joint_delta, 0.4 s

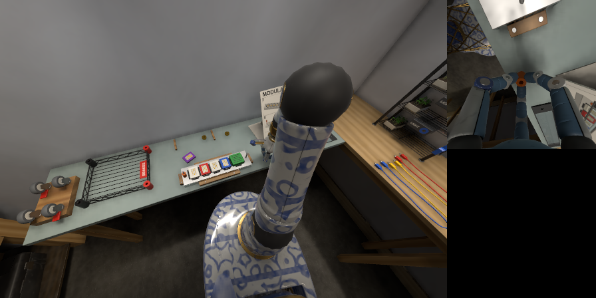R joints 7 17 -18 128 9 36 7, 380 -138 38, 0 -1 -100, 78 -62 0, 13, tips 0 -15 146, 13 7 145, -12 7 145. Torso joints 519. Base. Camera 12 140 673, 57 -9 -81, -15 -99 0

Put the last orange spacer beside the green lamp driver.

R427419525494444579540487t500506498i492495496m508495496 B500500500
